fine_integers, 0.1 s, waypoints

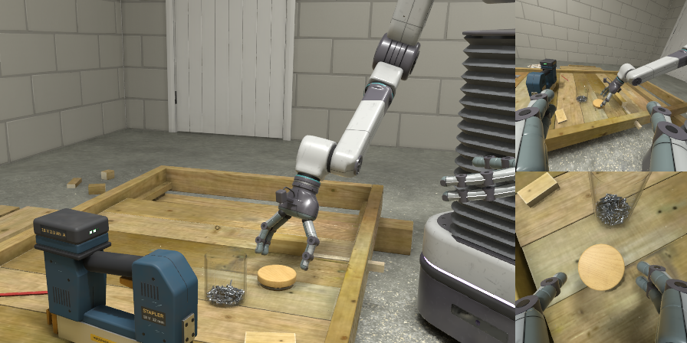R 548 -271 204, 43 15 -89, 35 -94 0, 99, tips 0 -58 146, 12 58 147, -12 58 147. L 440 92 458, 38 -91 -18, -91 -40 10, 126, tips 0 75 145, 12 -74 147, -12 -74 147. Camera 1117 634 658, -47 -85 -24, -88 48 2
54834,-27126,20374,-29336,-5258,-7070,9919,0,-5822,14573,1151,5823,14676,-1152,5790,14656,44009,9199,45840,16855,-10010,13096,12610,0,7515,14544,1151,-7410,14652,-1151,-7409,14652

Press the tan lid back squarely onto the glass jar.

55981,-26629,18231,-29334,-5260,-7085,9269,0,-5543,14574,1151,5486,14680,-1151,5410,14661,44038,9173,45843,16835,-10013,13124,12610,0,7516,14543,1152,-7410,14652,-1151,-7410,14652
